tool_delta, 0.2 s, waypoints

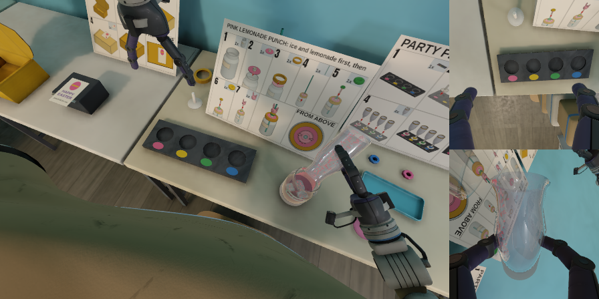R 248 378 194, -34 -21 92, -45 -82 -36, 49, tips 0 -38 145, 0 28 146. L -145 312 368, 0 100 0, 93 0 -37, 126, tips 0 75 146, 0 -74 147. Base. Camera 581, 0 88 47, 100 0 0

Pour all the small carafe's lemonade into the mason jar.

R500500500500500500485t500533490i500457479 L500500500 B500500500
